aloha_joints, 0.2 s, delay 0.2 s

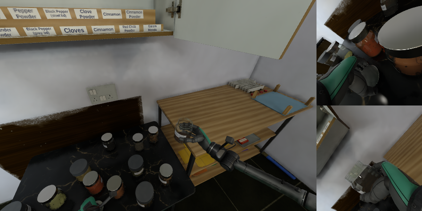R joints 22 53 -55 93 32 24 106, 494 -116 1017, 18 98 0, 98 -18 1, 71, tips 15 3 124, 21 89 125, 4 89 125, -13 90 122, -28 92 108. L joints 9 46 -69 85 -9 -64 128, 281 320 665, 0 0 -100, -62 -79 0, 66, tips 15 -7 125, 21 -87 125, 4 -87 125, -13 -81 122, -27 -83 109. Torso joints 395. Base. Head 0 36. Camera 94 0 1469, 81 0 -59, 0 -100 0
[0.151, 0.807, -1.207, 1.478, -0.159, -1.120, 2.230, 0.68, 0.015, -0.007, 0.125, 0.021, -0.087, 0.125, 0.004, -0.087, 0.125, -0.013, -0.081, 0.122, -0.027, -0.083, 0.109, 0.382, 0.924, -0.965, 1.616, 0.565, 0.416, 1.858, 0.74, 0.015, 0.003, 0.124, 0.021, 0.089, 0.125, 0.004, 0.089, 0.125, -0.013, 0.090, 0.122, -0.028, 0.092, 0.108, 0.395, 0.000, 0.000, 0.000, -0.001, 0.620]

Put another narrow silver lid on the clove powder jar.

[0.132, 0.920, -1.172, 1.686, -0.114, -1.215, 2.195, 0.53, 0.018, -0.050, 0.115, 0.020, -0.058, 0.121, 0.005, -0.072, 0.122, -0.013, -0.081, 0.122, -0.027, -0.083, 0.109, 0.086, 0.739, -0.712, 1.709, 0.649, 0.282, 1.520, 0.58, 0.017, 0.050, 0.115, 0.021, 0.063, 0.123, 0.004, 0.076, 0.124, -0.012, 0.083, 0.122, -0.028, 0.093, 0.108, 0.395, 0.000, 0.000, 0.000, -0.001, 0.619]
